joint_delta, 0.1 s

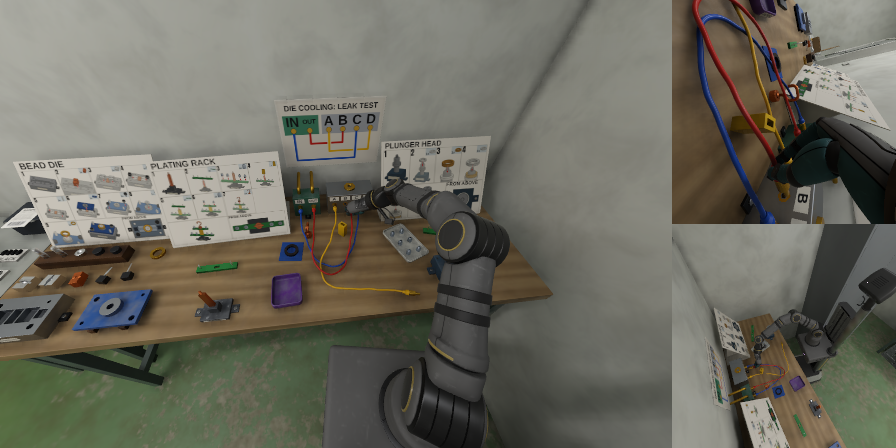R joints 19 50 31 76 33 43 -131, 616 140 70, 48 13 -87, -15 99 6, 0, tips 13 33 105, 13 49 107, 5 37 56. Torso joints 539. Base. Head 3 47. Camera 19 164 660, 68 4 -74, 6 -100 0

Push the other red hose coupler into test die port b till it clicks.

R483547499451485527483500t501512496i502487496m500500498
